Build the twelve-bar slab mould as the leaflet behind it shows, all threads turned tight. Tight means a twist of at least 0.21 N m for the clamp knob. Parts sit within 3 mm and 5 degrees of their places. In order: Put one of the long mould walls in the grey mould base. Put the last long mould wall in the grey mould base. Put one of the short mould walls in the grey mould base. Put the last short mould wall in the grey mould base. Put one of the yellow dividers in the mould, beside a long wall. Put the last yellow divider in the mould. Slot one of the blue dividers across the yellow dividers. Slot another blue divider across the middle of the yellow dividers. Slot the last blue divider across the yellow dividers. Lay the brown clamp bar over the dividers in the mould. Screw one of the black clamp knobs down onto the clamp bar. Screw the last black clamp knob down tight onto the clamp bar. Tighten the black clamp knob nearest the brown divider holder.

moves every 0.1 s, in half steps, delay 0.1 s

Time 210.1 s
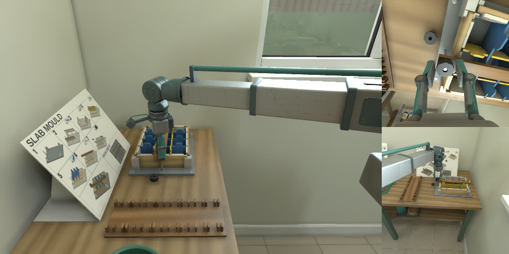C526 R473615438500600500461500592038e495556427

R500500500500354500500
R500500500500352500500
R500500500500352500500
R500500500500352500500
R500500500500358500500
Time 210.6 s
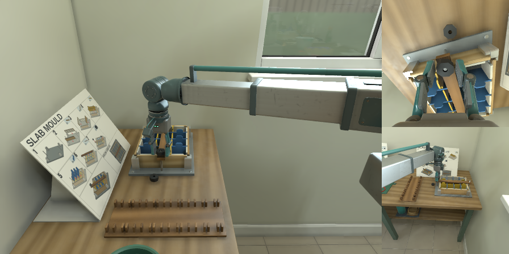C526 R473615438500600500401500511038e496556427

R500500500500382500500
R500500500500412500487
hold
R500500500500486500500
R500500500500526500500
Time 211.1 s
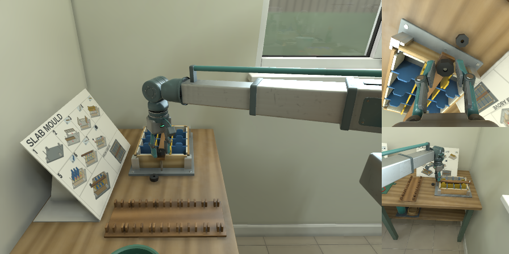C526 R473615438500600500416500446037e495556427

R500500500500560500500
R500500500500596500500
R500500500500624500494
R500500500500640500500
R500500500500646500500
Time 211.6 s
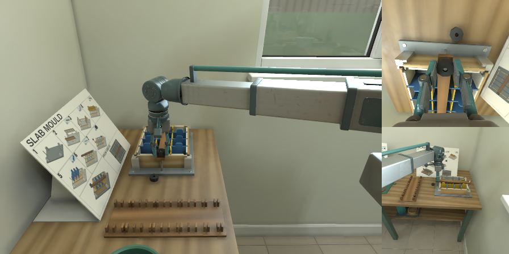C526 R473615438500600500401500488029e496556427

R500500500500648500500
R500500500500648500500
R500500500500648500500
R500500500500648500500
R498500500500648500500
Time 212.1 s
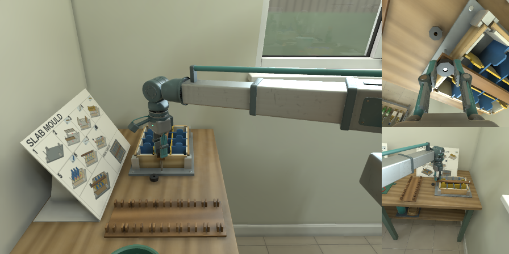C526 R473615438500600500440500580029e496556427

R498500500500648500500
R498500500500648500500
R498500500500648500500
R498500500500648500500
R498500500500648500500
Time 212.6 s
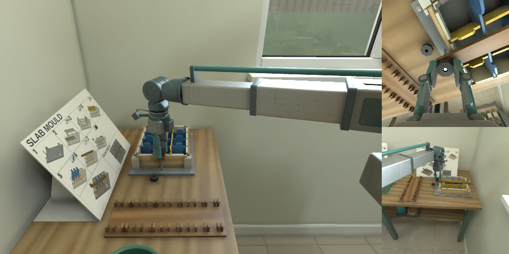C526 R473615438500600500550500587029e496556427

R498500500500648500500
R498500500500648498500
R498500500500648498500
R500500502500648498500
R500500502500648500500
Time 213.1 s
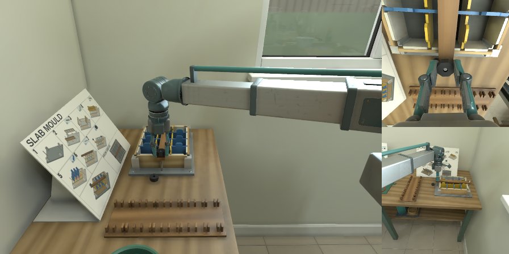C526 R473615437500600500600500509029e496556427

R500500502500648500500
R500500500500648500500
R500500500500648500500
R500500500500648498500
R500500500500644498500
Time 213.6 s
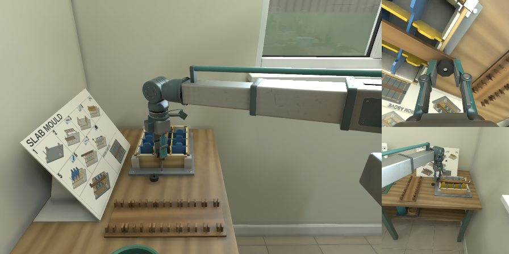C526 R473615438500600500548500412029e496556427

R500500500500618498500
R500500500500588500500
R500500500500550500500
hold
R500500500500508500500
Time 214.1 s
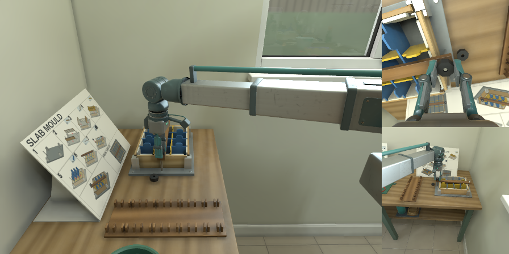C526 R473615438500600500481500402029e496556427

hold
hold
hold
R500500500500500500513
hold
hold
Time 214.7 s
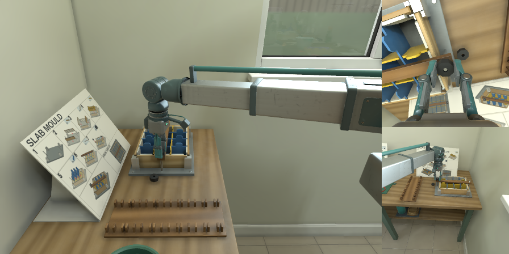C526 R473616438500600500479500402032e496556427

hold
R500488500500498500500
R500468498500494500500
R497452494500476500500
R494446489500448500500
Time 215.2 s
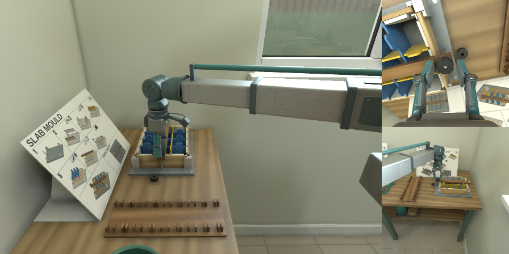C526 R473614438500600500480500402042e496555427

R491454483500424500500
R491468479500412500500
R491480479500408500500
R491490479500406500500
R489496480500408500500
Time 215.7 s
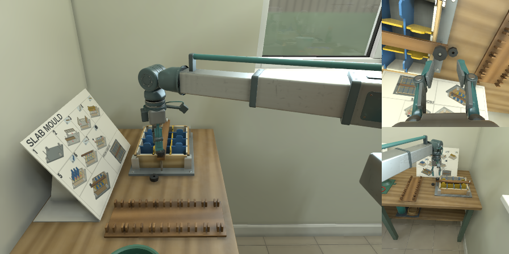C526 R472605434500600500534500406042e494547424

R489500480500410500500
R489504480500412500500
R491508479500412500500
R491516479500412500500
R491526481500412500500
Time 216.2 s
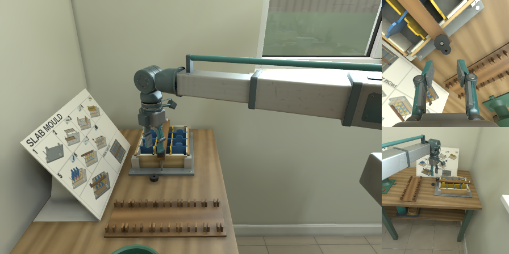C526 R469605430500600500584500446042e492547420

R491546485500426500500
R494572489498448500500
R497584494498472500500
R499578496
R500554500
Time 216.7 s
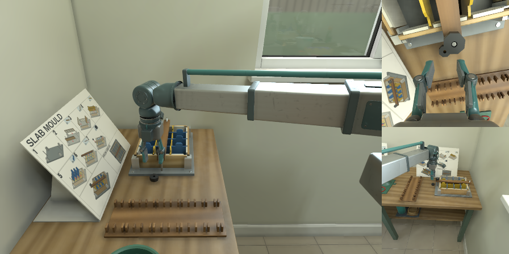C526 R468617427500600500599500485042e491557417

R500530500
hold
hold
hold
R500520500502500500500
R500540500
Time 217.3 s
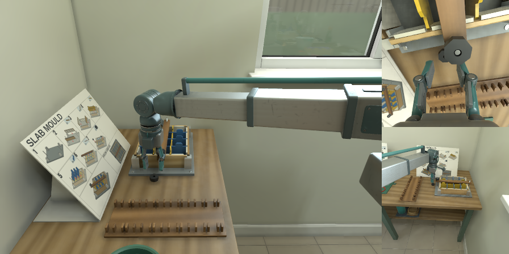C526 R468623427500600499599500486042e491563418

R500556500
R498558500
R498548500
R500538498500500500460
R500524498500500500460
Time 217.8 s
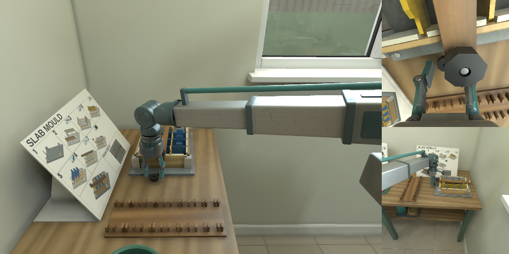C526 R468632427500600500599500486042e490571417

R500512500500500500460
R500504500
R500500500500500500464
hold
R500496500
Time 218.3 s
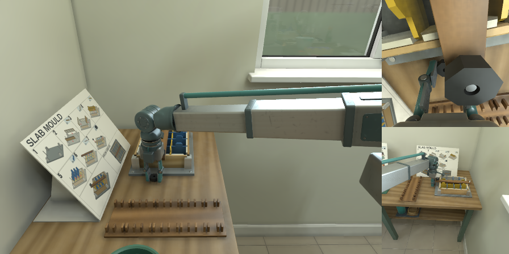C526 R468635427500600500599500486029e490574417

R500478500
R500454500
R500420500
R500394500
R500378502500498500500
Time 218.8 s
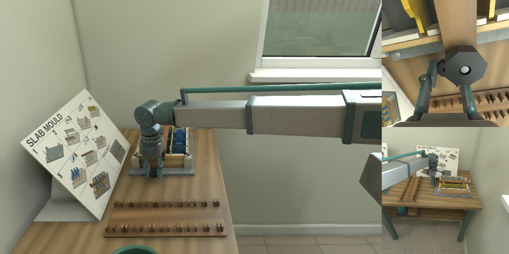C526 R468629427500600500599500486028e490568417

R501376508500494500500
R503392530500476500500
R503416558500454500500
R505448594500426500500
R506474621500404500500
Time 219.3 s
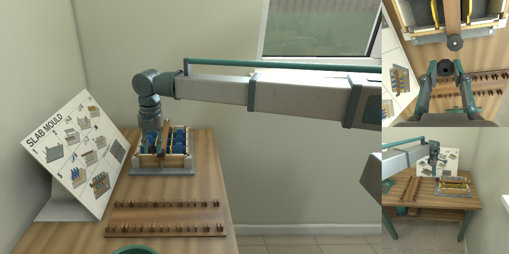C526 R468606431500600500600500497028e491548420

R507494641500386500500
R508500651500378500500
R509502657500372500500
R510500659500370500500
R510500659502370500500
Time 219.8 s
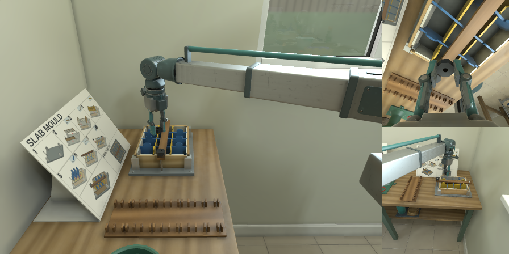C526 R469603459500600500573500568028e491545446

R510500659502370500500
R509500657502372500500
R509500653500374500500
R508504638500386500500
R507510616500404500500
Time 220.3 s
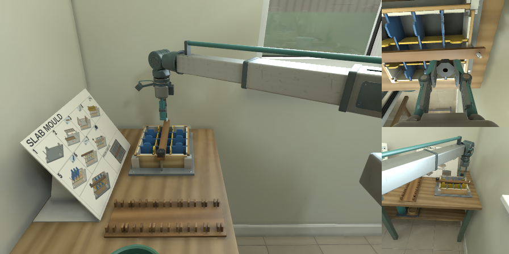C526 R471603492500600500490500600028e491545476

R505522580500434500500
R504532548502460500500
R501528520502480500500
R501518508
hold
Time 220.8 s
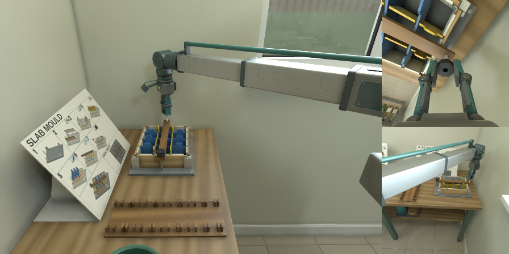C526 R472607508500600500446500584028e491549492

hold
hold
R500506500
R500514500498502502500
R500520500
R502520500
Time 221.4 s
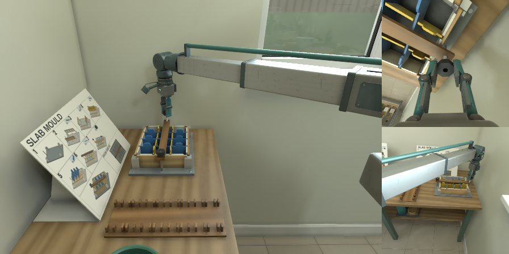C526 R472609509500600500445500583028e491551492

R500518500
R500520500
R500520500
R500520500
R500514500
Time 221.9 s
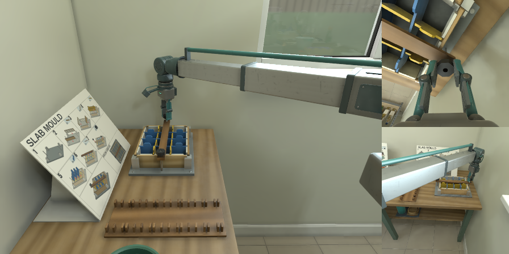C526 R472612509499600499445500584028e491555492

hold
hold
R500504500500528500500
R500504500500558500500
R500504500500596500500
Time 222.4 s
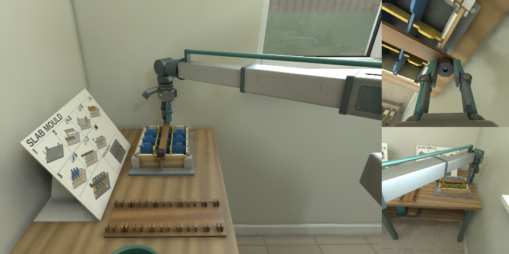C526 R472614509499600500448500585028e491556492

R500504498500622498500
R500504498500640498500
R500504498498646500500
R500504500498648500500
R500504500498648500500
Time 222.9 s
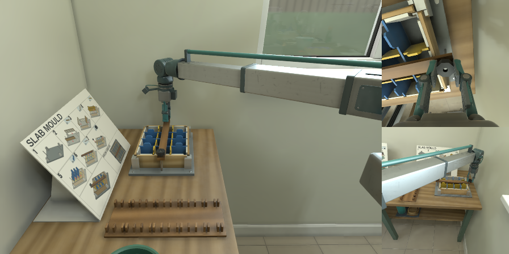C526 R472614509499600500527500596028e491556492

R500504498498648500500
R500502498498648500500
R500502498498648500500
R500502498498648500500
R500502500498648500500
